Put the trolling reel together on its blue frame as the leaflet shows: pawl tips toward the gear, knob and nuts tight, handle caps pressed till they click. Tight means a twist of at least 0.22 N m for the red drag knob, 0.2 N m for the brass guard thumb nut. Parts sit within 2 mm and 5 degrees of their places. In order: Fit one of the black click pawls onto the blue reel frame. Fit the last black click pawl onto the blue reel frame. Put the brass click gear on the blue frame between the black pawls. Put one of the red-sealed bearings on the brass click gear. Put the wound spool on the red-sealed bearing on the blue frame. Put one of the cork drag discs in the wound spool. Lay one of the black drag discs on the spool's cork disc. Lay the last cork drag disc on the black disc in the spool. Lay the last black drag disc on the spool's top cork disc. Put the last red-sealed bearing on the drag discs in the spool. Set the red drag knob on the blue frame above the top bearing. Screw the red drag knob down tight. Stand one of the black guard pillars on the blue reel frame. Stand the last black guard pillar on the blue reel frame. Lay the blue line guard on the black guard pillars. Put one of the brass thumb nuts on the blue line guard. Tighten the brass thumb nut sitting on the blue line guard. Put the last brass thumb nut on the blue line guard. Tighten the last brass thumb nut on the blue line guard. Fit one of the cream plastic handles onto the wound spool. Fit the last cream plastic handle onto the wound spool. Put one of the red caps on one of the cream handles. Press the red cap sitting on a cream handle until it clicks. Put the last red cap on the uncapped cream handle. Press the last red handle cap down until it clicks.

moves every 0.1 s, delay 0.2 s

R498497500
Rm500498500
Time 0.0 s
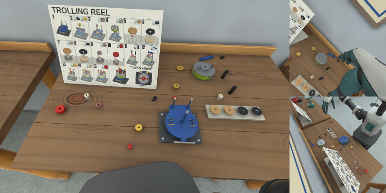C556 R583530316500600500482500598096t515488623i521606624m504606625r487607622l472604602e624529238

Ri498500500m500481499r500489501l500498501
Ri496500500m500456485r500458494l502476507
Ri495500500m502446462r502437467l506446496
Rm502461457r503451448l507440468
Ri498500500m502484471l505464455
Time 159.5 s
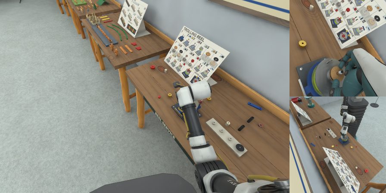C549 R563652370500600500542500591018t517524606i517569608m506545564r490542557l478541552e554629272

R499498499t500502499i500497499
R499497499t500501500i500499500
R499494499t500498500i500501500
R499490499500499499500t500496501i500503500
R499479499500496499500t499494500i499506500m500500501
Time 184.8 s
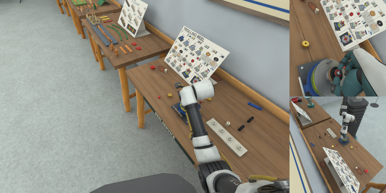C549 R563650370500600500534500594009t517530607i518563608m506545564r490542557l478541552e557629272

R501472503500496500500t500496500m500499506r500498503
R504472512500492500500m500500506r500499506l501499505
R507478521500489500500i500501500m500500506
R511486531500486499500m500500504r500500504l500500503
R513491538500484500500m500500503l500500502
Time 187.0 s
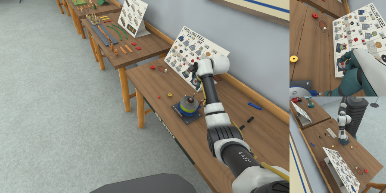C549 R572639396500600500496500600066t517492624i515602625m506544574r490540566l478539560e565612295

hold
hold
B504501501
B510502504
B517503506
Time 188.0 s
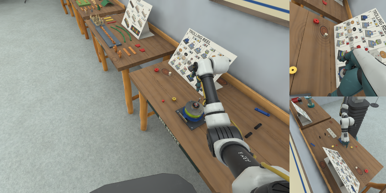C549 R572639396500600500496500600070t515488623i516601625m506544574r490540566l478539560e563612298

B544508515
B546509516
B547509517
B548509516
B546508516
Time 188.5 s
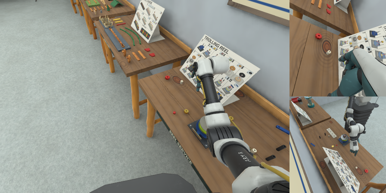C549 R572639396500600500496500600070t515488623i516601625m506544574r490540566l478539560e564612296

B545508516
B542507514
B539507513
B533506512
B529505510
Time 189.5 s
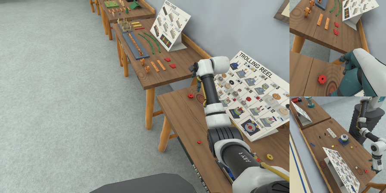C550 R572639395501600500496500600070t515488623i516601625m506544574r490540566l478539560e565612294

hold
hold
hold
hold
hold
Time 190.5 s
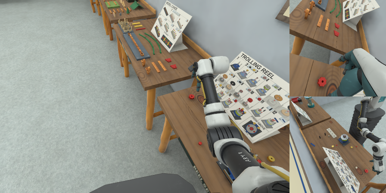C549 R572639396500600500496500600070t515488623i516601625m506544574r490540566l478539560e564612295

hold
hold
hold
R501507499500497500500t500516501i500490500
R503517500500494500500t500517501i500489500
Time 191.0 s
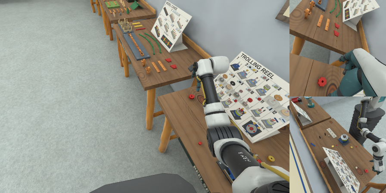C549 R572639396500600500496500600070t515488623i516601625m506544574r490540566l478539560e564612295

R505528500500490500500t500515501i500490500
R506534501501486500500t499514500i499490499
R507540501501483500500t499507500i499489500
R507539502501483501500t500506500i500495500
R504531501500489501500t500501500i500499500
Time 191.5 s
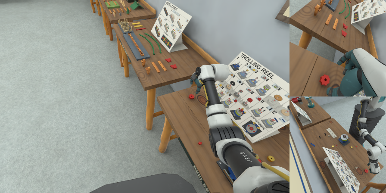C549 R575655397500600500476500597037t515511624i515583625m506544574r490540566l478539560e566611296

R501521500501495500500t501505500i501495500m500500499r500500499l501500499
R499511498t500502500i500498500m500500501r499500500l501500500
Rt500503500i500495500m500500499
Rt500499500i500501500m500500501r500500501
Ri500501500
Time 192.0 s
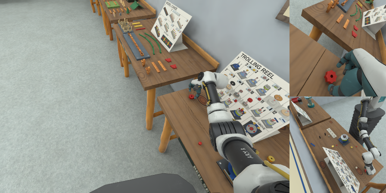C549 R576665397500600500466500594031t515515624i515578625m506544574r490540566l479539559e566608298

hold
R499502500
R499509500
R499514500500499500500m500500499
R499513499
R499509499
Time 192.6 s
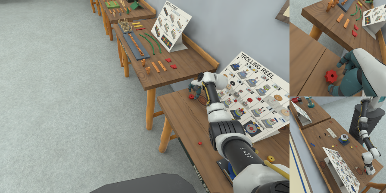C549 R576667398500600500466500594032t515514624i515579625m506544575r490540566l479539560e565608299

R499505499
R499502499
hold
hold
hold
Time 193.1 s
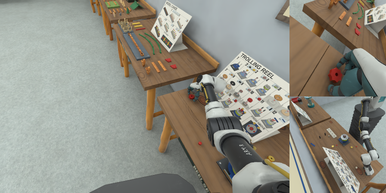C549 R576673398500600500465500594032t515514624i515579625m506544574r490540566l479539560e564606302

hold
hold
R499497498
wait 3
Rt500512500i500488500
hold
Rt500511500i500489500
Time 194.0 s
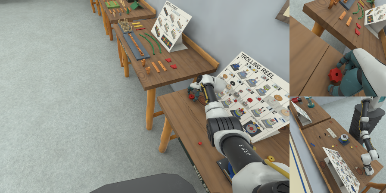C549 R576673398500600500465500594032t515514624i515579625m506544574r490540566l479539560e564606301

Rt500502499i500496499r500500499
Rt500506498i501493498m500500498r500500497l500500498
Rt500509498i501491498m500500497
Rt501509498i501492498m500500497r500500497l501500497
Rt501510498i501491498m500500497r500500497
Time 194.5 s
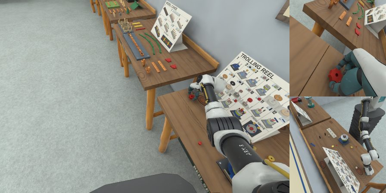C549 R576673398500600500465500594018t515523624i515568625m506544572r490540564l479539558e564606301

R499497498t501510498i501490498m500500497r500500497l501501497
Rm500500497r500500497
hold
Rm500500497r500501497l500500498
R499497498
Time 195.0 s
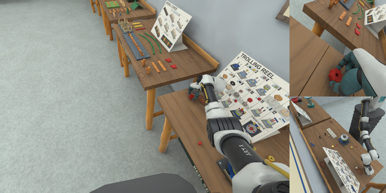C549 R576673398500600500465500594017t515524624i515568625m506544568r490540560l479540554e564606301

R499495498m500500497l500500498
R499492498r499501498l500501499
R499487498
R498479493500496499500m500501499l500501499
R497471487499492500500r500501499l500501499
R495465480499487500500
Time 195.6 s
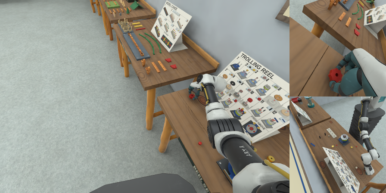C549 R576669397500600500465500594017t515524624i515568625m507544564r490542557l479541552e566608299

R494463475500483500500
R493464473500480500500
R493466474500480501500
R493468475499480501500
R494469476499480500500
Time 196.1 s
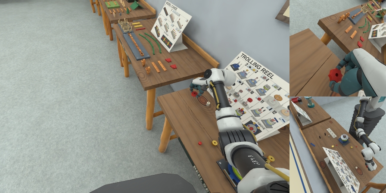C549 R574653387501600500441500581018t515524624i515568625m507545563r490542556l478542551e576611290

R494468476499480500500
R494467475500480501500
R493465472500481501500
R493466472499483501500
R494475476499487500500
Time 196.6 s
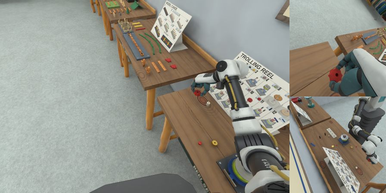C549 R571637375501600501417500556018t515524624i515568625m507545563r490542556l478542551e587607286

R495486482499491500500
R497494490
hold
R499498499500500501500
hold
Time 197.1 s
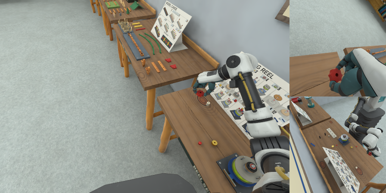C549 R569629366501600500409501542018t515524624i515568625m507545563r490542556l478542551e593604283

hold
B497500496
B487501484
B475502467
B463502451
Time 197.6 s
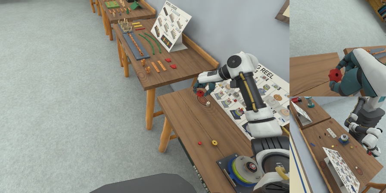C549 R569629366500600500409500542018t515524624i515568625m507545563r490542556l478542551e593604282

B453503440
B449504435
B449505434
B453504438
B461503449
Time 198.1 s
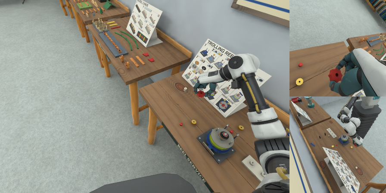C549 R569629365500600500409500542018t515524624i515568625m507545563r490542556l478542551e594604278

B472502463
B485501480
hold
hold
hold
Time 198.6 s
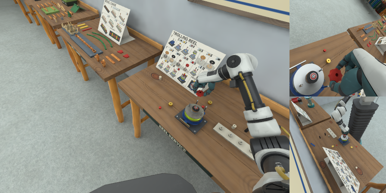C549 R568628368500600501409500542018t515524624i515568625m507545563r490542556l478542551e592604286

hold
hold
hold
hold
hold
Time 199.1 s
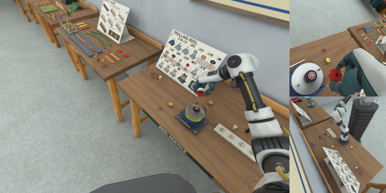C549 R569629366500600500409500542018t515524624i515568625m507545563r490542556l478542551e593604283

R499498500
R498496496500498500500
R497494491500495500500
R496500485500490500500
R495508480500487500500
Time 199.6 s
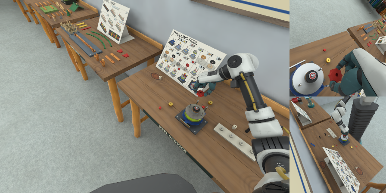C549 R569628365500600500408500540018t515524624i515568625m507545563r490542556l478542551e594603282

R494516479500486500500
R495518481500487500500
R496518488500491500500
R497517495500495500500
R499511499
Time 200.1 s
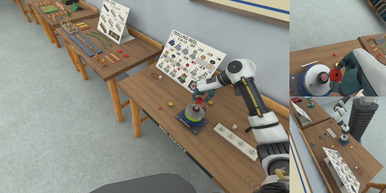C549 R567634357500600500402500521018t515524624i515568625m507545563r490542556l478542551e596605278

hold
Rt500510498r500501500
R499498499
hold
hold
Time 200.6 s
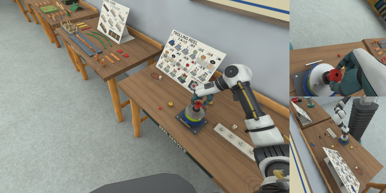C549 R567639356500600500401500517018t515524624i515568625m507545563r490543556l478542551e594607278

R499500498
R499501498
R499502498
R499501499
R499501499
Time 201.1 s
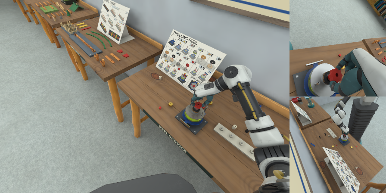C549 R567640356500600500401500517018t515524624i515568625m507545563r490543556l478542551e594607277

R499501500
R499503500
R499503499
R498503499
R499503499
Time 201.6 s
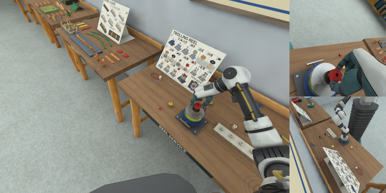C549 R567642356500600500401500517018t515524624i515568625m507545563r490543556l478542551e594608277

R499502499
R499498499
hold
hold
hold
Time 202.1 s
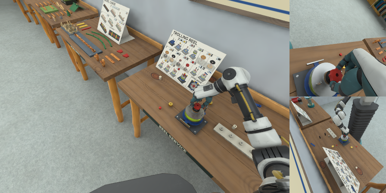C549 R567642356500600500401500517018t514524624i515568625m507545563r490543556l478542551e593608277

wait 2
R499499499500520500500t501512498i502487497
R500499499500540500500t502521495i504479493m500500501r500500501l500500501
R500499498500550500500t503527492i504474491
R499499498500550500500i503473490m500500499r499500500
R499499499500549500500t504526492i503472490m500500499l500500499
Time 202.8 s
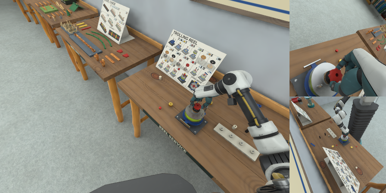C549 R567642356500600500413500550017t514525624i516568625m507545564r490543557l478542551e600607266

R499499499500551500500r500500499
R499499499501553499500
R499499499500555499500
R499499499500554499500
R500499499500555499500
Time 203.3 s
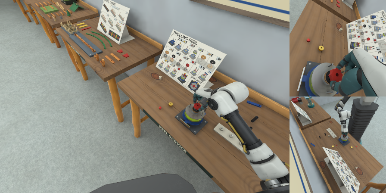C549 R566642356500600500485500599016t514525624i514568625m507545563r490543556l478542551e585622258

R499499498500555499500
R499499498499539499500
hold
hold
hold
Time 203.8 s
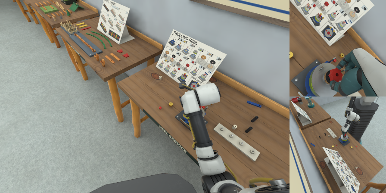C549 R567642356499600500561500579016t514525624i514568625m507545563r490543556l478542551e556631265

R499499498500481500500t502516496i503482495
R499499499500460500500t500503499i501497499
R499499498500449500500t499498500i500502500
R499499498500448500500t499496500i500504500
R499499499500448500500t498493500i500507500m500500502r500499501l500499501
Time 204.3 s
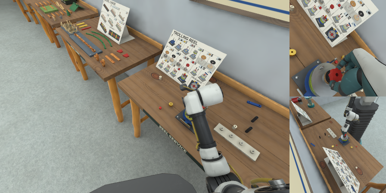C549 R567642356500600500531500595018t516524624i514569625m507545563r490543556l478542551e573628260

R498498500500448501500t500489500i501511500m500499506r500499502
R497498500500450501500t500492500r500498506l501498505
R497497500500450501500i501503500m500500506r500499504l501499504
R498497501500450502500i500499500m500500505
R499497501500451502500m500500504r500498503l500500502
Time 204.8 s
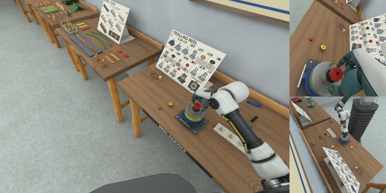C549 R566643355501600499445501584034t515514624i515582626m507544569r490541560l478540554e599609262

R499497501500450501500m500500503
R499497500500451501500r500499503
R498497500500464501500l501500502
hold
R499498499500496500500r500501501
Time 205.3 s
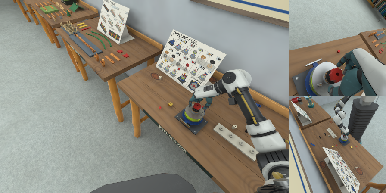C549 R567643356500600500402501520035t514513624i515580626m507544574r490539564l478539557e594608276

Rr500501501l500500501
R499498498r500501501
R495498499
R488497500
R483497498
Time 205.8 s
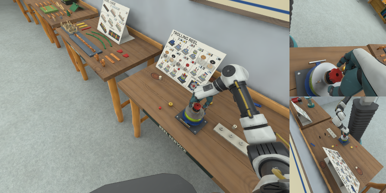C549 R566642356500600500400500506035t514513624i515580626m507544574r490540566l479539559e590608280

R485497493
R487498488t501503500
R486498489t502508500
R483498493t502511500
R481499500t501512500
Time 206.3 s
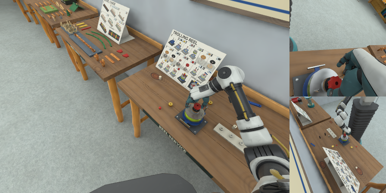C549 R560642353500600500400500506042t514505624i515580626m507544574r490540566l478539559e589611277

R482499507t499513500
R487498514t496511500
R494499517t494507499
R502499517t493502499
R508499514t493498500
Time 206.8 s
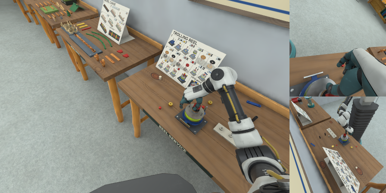C549 R554642354500600500400500506029t521518624i515580626m507544574r490540566l478539559e583614281

R512499509t495494500
R515499503t497492501
R516499497t499489501
R515499491t502487501
R511499486t505487501
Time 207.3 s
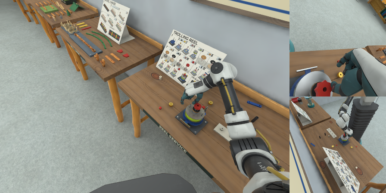C549 R559642360500600500400500506024t510523623i515580626m507544574r490540566l478539559e583611285

R505499482t509490501
R497499481t510495501
R491499483t509500501
R486498488500501500500t507504500
R483498494t504507500
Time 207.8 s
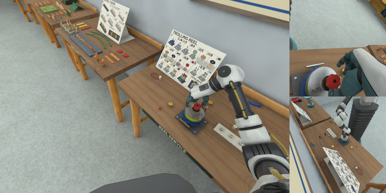C549 R561642354500600500400500506043t513504624i515580626m507544574r490540566l478539559e589610278

R483499501t501507500
R485499507t499508500
R490499512t497506500
R494499515t494506500
R500499517t491503500
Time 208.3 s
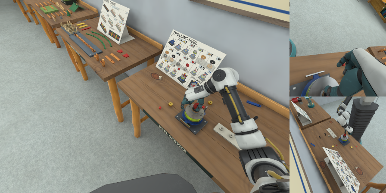C549 R555642353500600500400500507037t522510624i515580626m507544574r490540566l478539559e585613279

R507499516t489500500
R514500511t489495500
R517500505t492491500
R518500498t495489500
R516499491t500487500
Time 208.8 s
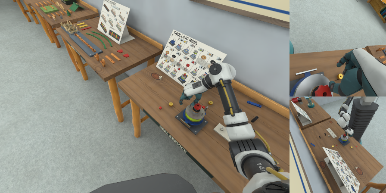C549 R557642360500600500400500507024t512523624i515580626m507544574r490540566l478539559e582612285

R512499485t503489501
R506499484t507492501
R502498489t509496501
Rt509500501
Rt508504501
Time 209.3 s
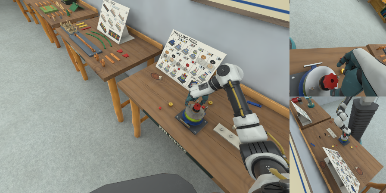C549 R562642356500600500400500506041t509507624i515580626m507544574r490540566l478539559e588610280

Rt505506500
Rt503507500
Rt501508500
R498499498t501508500
R495499493t500509500
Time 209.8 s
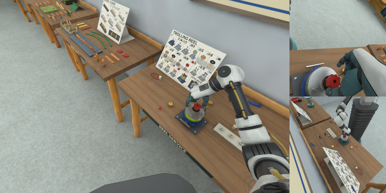C549 R562642356500600500400500506040t517507624i515580626m507544574r490540566l478539559e588610280

R491499488t500510500
R486498488t500511500
R483498492t500512499
R482498500t498512499
R483498506t497510499
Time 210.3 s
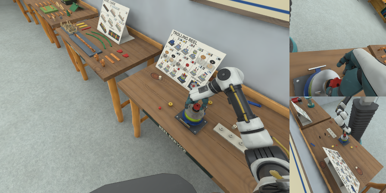C549 R559642352500600500400500507038t518510625i515580626m507544574r490540566l478539559e588612277

R487498512t495507499
R493499515
R500500516t494499500
R505499514t498494501
R511499510t498490501
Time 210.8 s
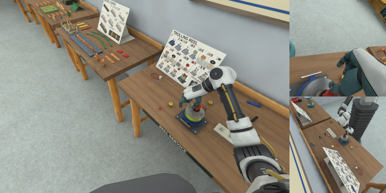C549 R554642356500600500400500507024t516523623i515580626m507544574r490540566l478539559e581614283

R515499505t498488501
R517499498t499487501
R517499492t502485501
R513500486t505486501
R507499482t508490501
